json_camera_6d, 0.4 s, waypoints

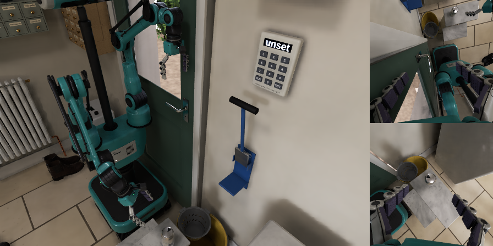R -170 396 1014, 47 73 50, -16 63 -76, 109. L -47 -229 1081, 0 80 60, -75 40 -53, 116. Camera 1711, 0 -80 -60
{"right": {"position": [-0.170, 0.396, 1.014], "rotation": [0.866, -0.280, -0.414, -0.161, 0.627, -0.762], "gripper": 0.109}, "left": {"position": [-0.047, -0.229, 1.081], "rotation": [0.660, 0.448, -0.603, -0.751, 0.397, -0.528], "gripper": 0.116}}

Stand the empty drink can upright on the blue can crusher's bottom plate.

{"right": {"position": [-0.135, 0.512, 1.092], "rotation": [0.815, -0.476, -0.331, 0.026, 0.600, -0.799], "gripper": 0.106}, "left": {"position": [-0.048, -0.229, 1.081], "rotation": [0.660, 0.448, -0.603, -0.751, 0.398, -0.527], "gripper": 0.116}}
